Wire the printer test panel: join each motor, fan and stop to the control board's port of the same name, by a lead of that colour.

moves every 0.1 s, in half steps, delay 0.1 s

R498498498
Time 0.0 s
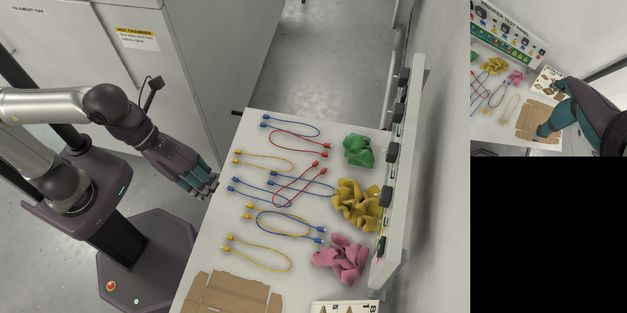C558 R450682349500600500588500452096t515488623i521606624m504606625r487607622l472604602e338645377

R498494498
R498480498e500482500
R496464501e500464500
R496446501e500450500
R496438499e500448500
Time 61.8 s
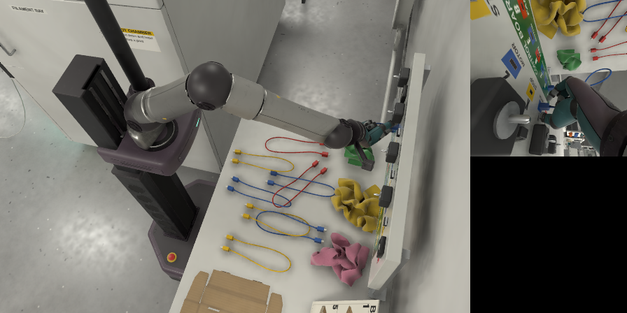C558 R577743409589508545484598513015t515525625i515569625m507542569r490540561l478539556e464657388

Rt500501500m500500502r500500502l501500502
Ri500499500m500500502r500500502
Ri500499500m500501502l501500502
R491498488r500500502l500500502
R481498471500500498500r500500502
R466498454
R450502446
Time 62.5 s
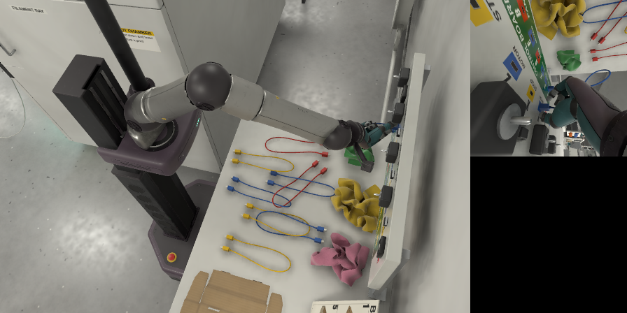C558 R575743407589508545485598513014t515526625i515568625m507543574r490540565l478539559e462657385

R440498453498506500500
R439490473494518500500
R438478495490534500500
R433474511486550503500
R423474519486560507500
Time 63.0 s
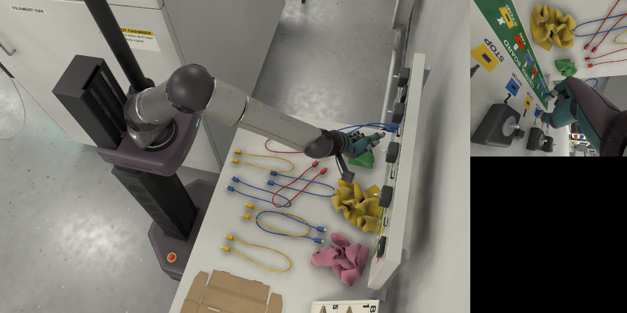C558 R564741400594509533487598511014t515526625i515568625m507543574r490540566l478539560e451648384

R415476522486566509500
R409482520487568513500e456442588
R407488516489568516500e465448603
R405494512491568520500
R405504510495566522500
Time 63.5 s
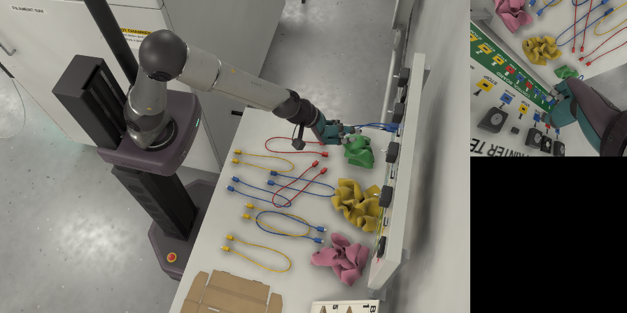C558 R546738402597518484483598509014t515526625i515568625m507543574r490540566l478539560e441636401

R404512506499566526500
R404520504503566528500
R406526502505566532500
R408532498509564532500
R412538494512562535500
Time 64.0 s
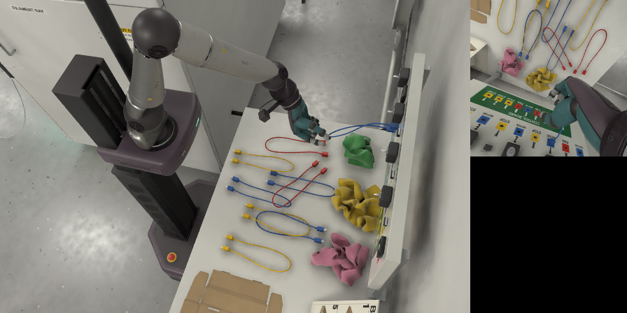C558 R522743401569538438468592522014t515526625i515568625m507543574r490540566l478539560e440635406

R416546492514560535500
R422550491518560535500
R426556491520560535500
R432560489522558535500
R436566489524556535500
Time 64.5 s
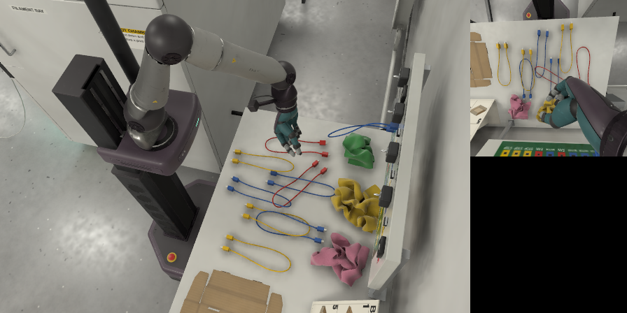C558 R505753399529558424461580546014t515526625i515568625m507543574r490540566l478539560e448640402

R444570488528554535500
R452572490530554535500
R460576492533554533500
R468578495535552534500e550584418
R480580499537552532500e548596414
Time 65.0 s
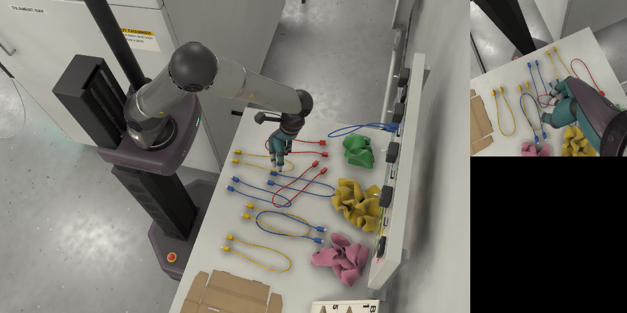C558 R492770397481575437468557576014t515526625i515568625m507543574r490540566l478539560e460653388

R490582504537552530500e544606414
R504582508537552528500
R513584515537552526500
R527582521539554524500
R539582530539554522500
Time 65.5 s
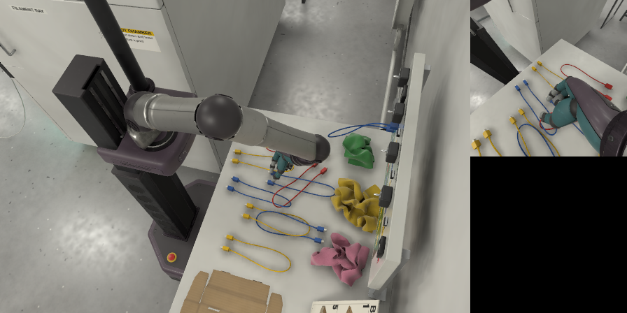C558 R491788401446580473493527596014t515526625i515568625m507543574r490540566l478539560e468678371

R545574532537550520500
R545566532531546515500
R537552526526538511500
R523542519520532507500
R514530511514524505500
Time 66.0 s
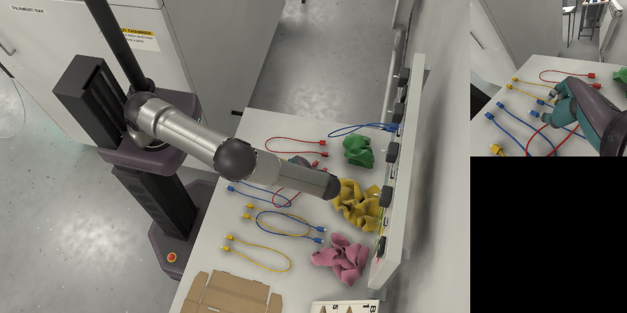C558 R500803409433573514525504597014t515526625i515568625m507543574r490540566l478539560e471703364

R506518506508516502500
R502508504
hold
hold
hold
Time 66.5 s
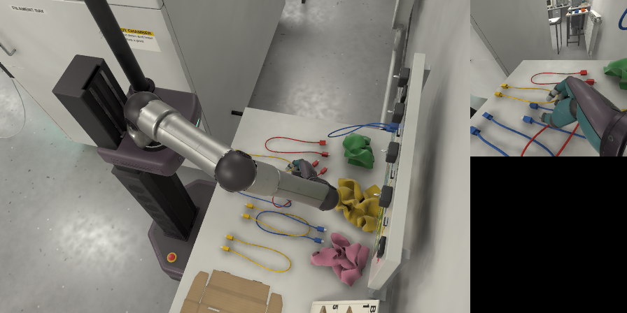C558 R501806410434571524534500594014t515526625i515568625m507543574r490540566l478539560e470706362

R496500498
R490506494500498500500
R482514489
R480518489500496500500
R482518491
R488518497
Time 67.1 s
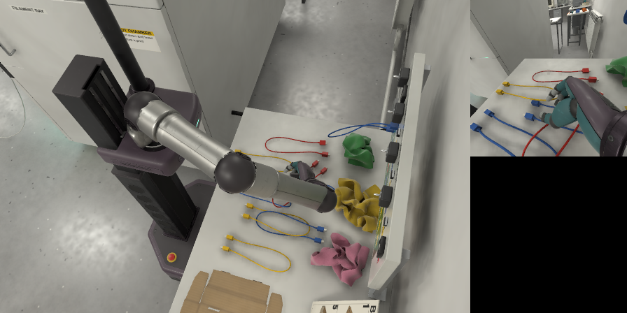C558 R499808409433571523533500595014t515526625i515568625m507543574r490540566l478539560e470708361

R492522504
R493518522
R490510538
R484504543
R476504537
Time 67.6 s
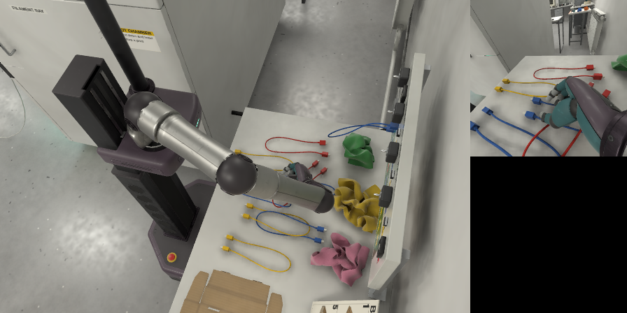C558 R497812412433571522532500595014t515526625i515568625m507543574r490540566l478539560e471710362

R473508525
R473512513
R480512503
R484510497
hold
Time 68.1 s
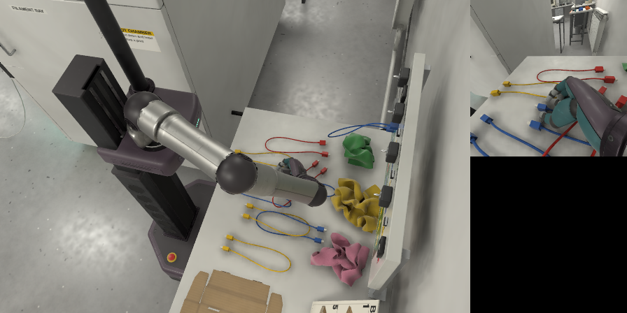C558 R493814417433571522532500595014t515526625i515568625m507543574r490540566l478539560e470710362

R494502498
hold
hold
hold
hold
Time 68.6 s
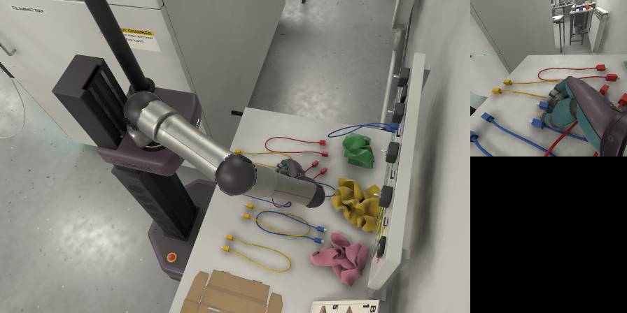C558 R492815416433571522532500595014t515526625i515568625m507543574r490540566l478539560e470710361

hold
R498498502
hold
hold
hold
Rt500506500i500496500
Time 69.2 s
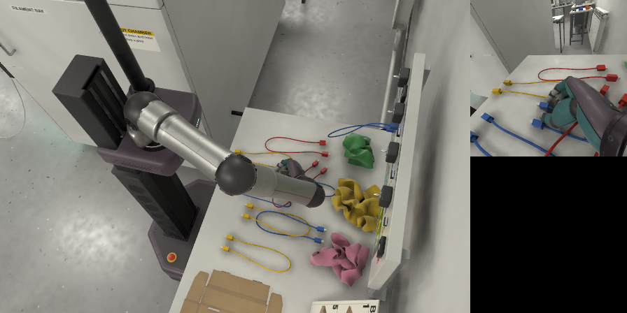C558 R492815416433571522532500595014t515526625i515568625m507543574r490540566l478539560e470710361

R498500500
Rt500506500i500496500
Rt500505500i500496500
Rt500505500i500496500
Rt500505500i500495500
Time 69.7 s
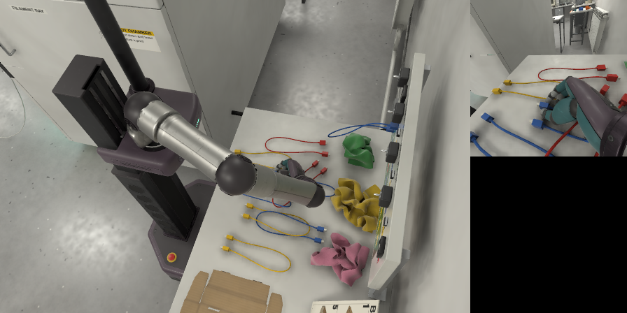C558 R492815416433571522532500595003t515535625i515562625m507543574r490540566l478539560e470710361

Rt500506499i501495500
hold
Rt501513496i502488496m500500498r500500498l501500498
Rt502521492i503480492m500500497r500500497
Rt503524490i504477490m500500497r500500497l501500497
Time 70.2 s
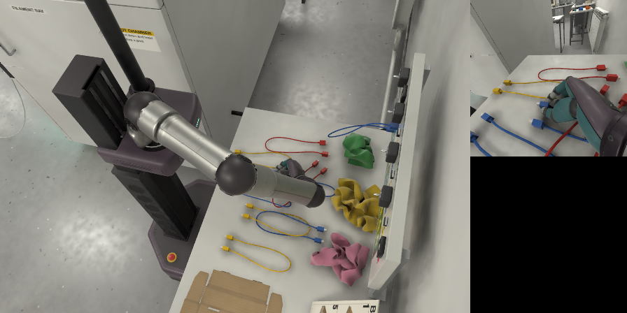C558 R492815416433571522532500595000t515537625i516559626m507544572r490540564l479539558e470710361

Ri504478491m500500497r500500497
Rm500500497r500500497l501500497
Rm500500497r500500497
R498490500m500500497r500500497l500500498
R498476500m500500497r500501497l500500498
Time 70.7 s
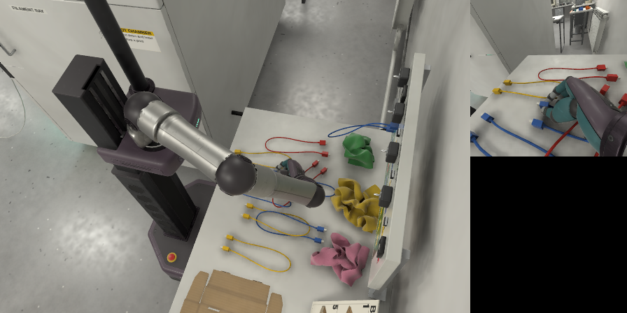C558 R492815416433571522532500595000t515538624i516559626m507544568r491540560l479539554e470710361

R498454500
R498430500m500500497r499501498l500501498
R498428500
R498450500
R498478500502500500500m500501498r500501499l500501499
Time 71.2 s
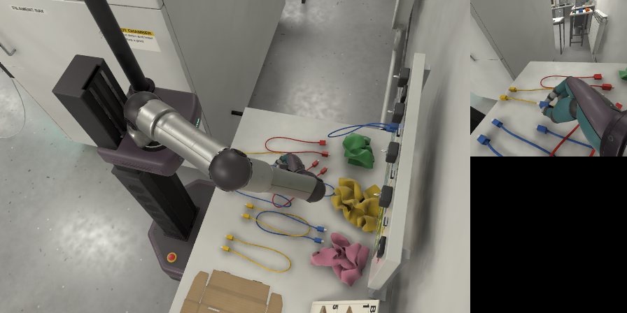C558 R492803416433571522532500595000t515538624i516559626m507544564r490541557l479540552e467700360

hold
hold
Rr500502499l500501499
hold
R498482502500502500500
R496450502498504500500
